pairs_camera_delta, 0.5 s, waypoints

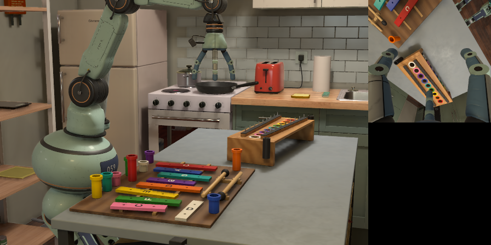R 104 -162 1885, 0 99 11, 1 -11 99, 139, tips 0 -78 147, 67 38 148, -67 38 148. Base. Camera 483, -1 -98 -19

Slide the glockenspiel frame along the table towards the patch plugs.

position x=+88 y=+43 z=+33 rotation rx=-4.2 ry=-20.3 rz=-4.7 grip=+3 thumb thumb_x=+0 thumb_y=-2 thumb_z=-1 index index_x=+1 index_y=+2 index_z=-2 middle middle_x=-1 middle_y=+2 middle_z=-2 | base forward=+0 left=+0 turn_left=+0.0
